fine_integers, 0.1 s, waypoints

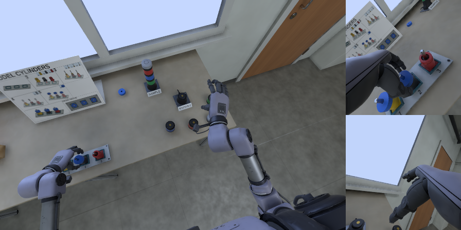R 457 -265 1124, 72 -12 -68, 57 -46 68, 96, tips 15 -12 123, 26 105 124, 5 106 125, -16 106 122, -40 102 103. L 430 411 914, -1 0 -100, -96 28 1, 53, tips 15 -13 125, 24 -81 125, 5 -80 125, -11 -41 64, -27 -38 58. Base. Camera 213 -19 1685, 34 -12 -93, -34 -94 0
45654,-26527,112434,21651,12386,8335,9600,1501,-1204,12307,2592,10543,12444,500,10634,12532,-1610,10620,12174,-3973,10203,10318,42979,41147,91426,18827,-25020,-47,5295,1514,-1255,12455,2356,-8080,12539,500,-8021,12515,-1140,-4057,6376,-2714,-3790,5786,0,0,0

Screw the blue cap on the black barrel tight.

45681,-26558,112470,21643,12376,8330,9600,1499,-1201,12307,2592,10539,12445,500,10631,12533,-1610,10615,12175,-3972,10200,10320,43106,41070,91425,24340,-19820,-56,5252,1520,-1236,12456,2395,-8138,12540,500,-8089,12513,-1154,-4037,6528,-2731,-3750,5962,-7,-63,1
